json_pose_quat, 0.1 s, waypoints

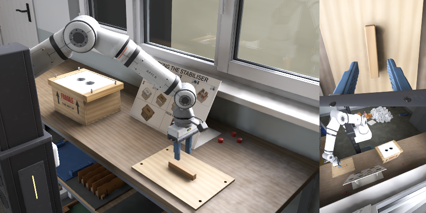R -414 -453 95, 0 -1 -100, -1 100 -1, 46. Base. Camera -1067 298 758, 64 -63 -44, -70 -72 1
{"arm": {"position": [-0.414, -0.453, 0.095], "rotation": [0.001, 0.003, -1.000, 0.003], "gripper": 0.046}, "base": [0.000, 0.000, 0.000]}

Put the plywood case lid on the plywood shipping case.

{"arm": {"position": [-0.414, -0.453, 0.075], "rotation": [0.001, 0.002, -1.000, 0.003]}}
